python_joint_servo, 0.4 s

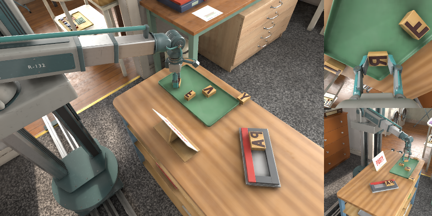R joints -79 76 98 127 0 -75 38, 182 651 28, 1 0 -100, 65 -76 0, 49. Torso joints 697. Camera 764 205 761, -53 31 -79, 60 80 -9
arm.servo_j([-1.373, 1.318, 0.098, 0.127, -0.005, -1.317, 0.662])
arm.gripper.move(0.049)
torso.move(0.697)

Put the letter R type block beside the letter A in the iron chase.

arm.servo_j([-1.371, 1.352, 0.096, 0.124, -0.005, -1.351, 0.655])
arm.gripper.move(0.038)
